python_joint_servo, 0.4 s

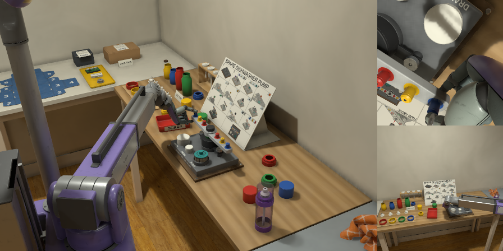R joints -66 86 270 -41 -70 -106, 530 677 962, 98 3 -17, -17 0 -98, 10, tips 14 25 121, 15 69 123, 7 32 74, -8 28 67, -16 31 58. Torso joints 662. Base. Camera 105 -895 1856, 21 84 -50, 96 -27 -5
arm.servo_j([-1.156, 1.498, 0.270, -0.716, -1.216, -1.850])
arm.gripper.move(0.010)
arm.move_thumb(0.014, 0.025, 0.121)
arm.move_index(0.015, 0.069, 0.123)
arm.move_middle(0.007, 0.032, 0.074)
arm.move_ring(-0.008, 0.028, 0.067)
arm.move_little(-0.016, 0.031, 0.058)
torso.move(0.662)
base.move(0.000, 0.000, 0.000)

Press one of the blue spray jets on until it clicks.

arm.servo_j([-1.155, 1.497, 0.270, -0.715, -1.215, -1.849])
arm.gripper.move(0.015)
arm.move_thumb(0.014, 0.022, 0.121)
arm.move_index(0.015, 0.074, 0.123)
arm.move_middle(0.007, 0.033, 0.077)
arm.move_ring(-0.008, 0.028, 0.069)
arm.move_little(-0.016, 0.031, 0.059)
